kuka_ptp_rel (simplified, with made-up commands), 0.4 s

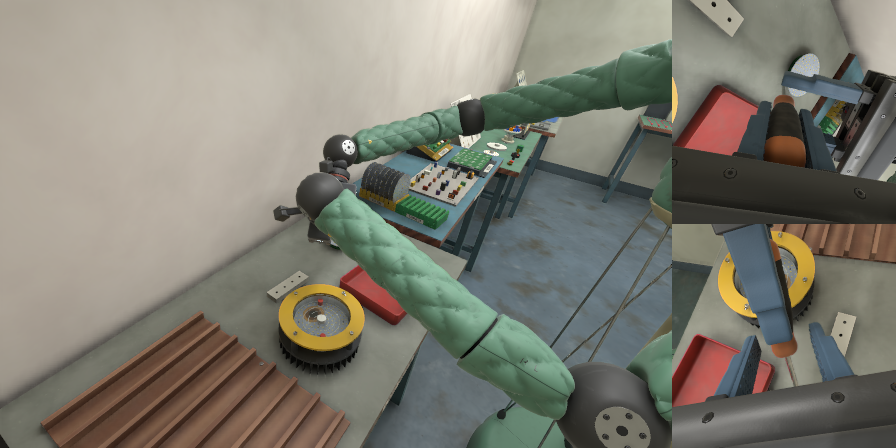R joints 52 44 -64 88 -80 57 123, 842 -164 187, 8 70 -71, 99 -11 0, 50. L joints 44 9 -43 78 69 -80 37, 844 -143 205, -7 -66 -75, -8 -74 66, 27. Torso joints 885. Base. Camera 841 551 658, -2 -85 -53, -100 -3 9

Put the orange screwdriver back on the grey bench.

R: PTP_REL {A1 -0.01, A2 0.01, A3 -0.01, A4 -0.04, A5 -0.04, A6 -0.02, A7 -0.11}
R: GRIP(37.9)
L: PTP_REL {A1 0.01, A2 0.00, A3 0.02, A4 -0.06, A5 0.03, A6 0.00, A7 -0.05}
L: GRIP(0.1)
